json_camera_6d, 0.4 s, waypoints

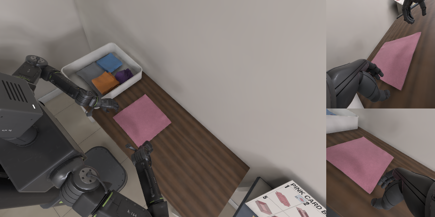R -124 225 947, -43 37 82, 62 -54 57, 35, tips 12 15 105, 18 63 105, 4 63 105, -10 63 103, -23 65 92. L -315 15 1030, 0 44 90, -98 19 -9, 35, tips 12 -16 104, 18 -63 105, 3 -64 105, -11 -64 102, -23 -65 92. Base. Camera 1828, 13 -45 -89
{"right": {"position": [-0.124, 0.225, 0.947], "rotation": [-0.654, -0.756, -0.003, 0.621, -0.539, 0.569], "gripper": 0.035, "thumb": [0.012, 0.015, 0.105], "index": [0.018, 0.063, 0.105], "middle": [0.004, 0.063, 0.105], "ring": [-0.010, 0.063, 0.103], "little": [-0.023, 0.065, 0.092]}, "left": {"position": [-0.315, 0.015, 1.030], "rotation": [0.209, 0.880, -0.427, -0.978, 0.190, -0.087], "gripper": 0.035, "thumb": [0.012, -0.016, 0.104], "index": [0.018, -0.063, 0.105], "middle": [0.003, -0.064, 0.105], "ring": [-0.011, -0.064, 0.102], "little": [-0.023, -0.065, 0.092]}, "base": [0.000, 0.000, 0.000]}

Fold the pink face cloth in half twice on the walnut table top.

{"right": {"position": [-0.128, 0.210, 0.953], "rotation": [-0.935, -0.351, -0.045, 0.291, -0.835, 0.467], "gripper": 0.034, "thumb": [0.012, 0.016, 0.105], "index": [0.018, 0.064, 0.105], "middle": [0.004, 0.063, 0.105], "ring": [-0.010, 0.063, 0.103], "little": [-0.023, 0.065, 0.092]}, "left": {"position": [-0.311, 0.017, 1.029], "rotation": [0.165, 0.889, -0.427, -0.986, 0.139, -0.092], "gripper": 0.035, "thumb": [0.012, -0.015, 0.104], "index": [0.018, -0.063, 0.105], "middle": [0.003, -0.064, 0.105], "ring": [-0.011, -0.064, 0.102], "little": [-0.023, -0.065, 0.092]}, "base": [0.000, 0.000, 0.000]}
